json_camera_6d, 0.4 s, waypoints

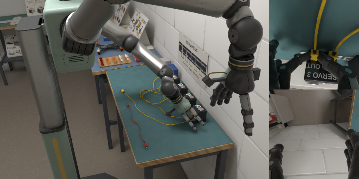R 276 68 761, 6 86 50, -23 -48 85, 126, tips 0 -75 145, 23 74 147, 0 74 147, -23 74 147. L 301 148 1422, 59 66 47, -21 -44 87, 10, tips 0 15 144, 23 -78 145, 0 -13 146, -23 -78 145. Base. Camera 888, -6 -86 -50
{"right": {"position": [0.276, 0.068, 0.761], "rotation": [-0.972, 0.164, -0.171, -0.230, -0.477, 0.849], "gripper": 0.126, "thumb": [0.000, -0.075, 0.145], "index": [0.023, 0.074, 0.147], "middle": [0.000, 0.074, 0.147], "ring": [-0.023, 0.074, 0.147]}, "left": {"position": [0.301, 0.148, 1.422], "rotation": [-0.782, 0.612, 0.115, -0.214, -0.437, 0.874], "gripper": 0.010, "thumb": [0.000, 0.015, 0.144], "index": [0.023, -0.078, 0.145], "middle": [0.000, -0.013, 0.146], "ring": [-0.023, -0.078, 0.145]}, "base": [0.000, 0.000, 0.000]}

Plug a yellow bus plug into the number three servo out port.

{"right": {"position": [0.276, 0.068, 0.761], "rotation": [-0.971, 0.165, -0.170, -0.230, -0.475, 0.849], "gripper": 0.126, "thumb": [0.000, -0.075, 0.145], "index": [0.023, 0.074, 0.147], "middle": [0.000, 0.074, 0.147], "ring": [-0.023, 0.074, 0.147]}, "left": {"position": [0.300, 0.147, 1.422], "rotation": [-0.784, 0.611, 0.114, -0.214, -0.437, 0.873], "gripper": 0.013, "thumb": [0.000, 0.017, 0.144], "index": [0.023, -0.078, 0.145], "middle": [0.000, -0.014, 0.145], "ring": [-0.023, -0.079, 0.145]}, "base": [0.000, 0.000, 0.000]}
